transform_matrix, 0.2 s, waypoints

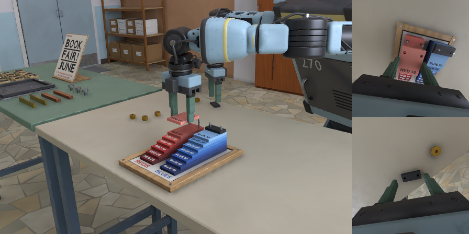R 334 -322 39, 0 -1 -100, -18 -98 1, 69. L 620 0 108, 0 -1 -100, -33 94 -1, 55. Base. Camera 994 852 434, -36 -87 -33, -92 40 -5
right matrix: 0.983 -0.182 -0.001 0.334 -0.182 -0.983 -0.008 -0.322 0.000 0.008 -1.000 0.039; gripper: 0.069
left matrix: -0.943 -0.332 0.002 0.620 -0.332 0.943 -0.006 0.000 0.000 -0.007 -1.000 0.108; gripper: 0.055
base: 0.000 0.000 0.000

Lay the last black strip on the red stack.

left matrix: -0.946 -0.324 0.007 0.608 -0.324 0.946 -0.006 -0.005 -0.005 -0.008 -1.000 0.107; gripper: 0.040
